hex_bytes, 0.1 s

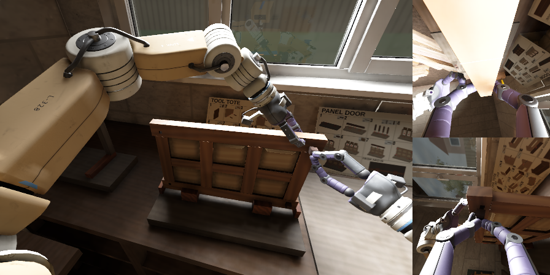R 270 283 322, -47 -4 88, 1 100 5, 0, tips 0 -7 145, 0 6 146. L 244 259 374, 71 70 -9, 23 -11 97, 20, tips 0 24 146, 0 -12 144. Base. Head 29 34. Camera 608, 0 57 82, 100 0 0

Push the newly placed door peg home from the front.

800802806800800800FFF8008008008008008007FF7FA800800800800F738008008008008167EA800800800800800
